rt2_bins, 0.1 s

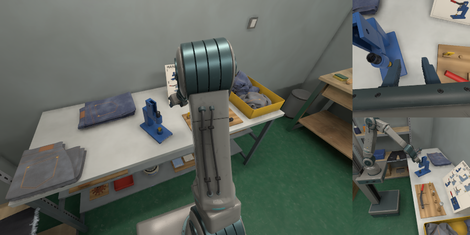R 628 -71 230, 56 13 -82, 23 -97 0, 38. Base. Head -18 43. Camera 2 125 746, 69 -22 -69, -31 -95 0

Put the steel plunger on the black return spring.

0 132 109 127 128 127 117 166 128 128 128 128 128
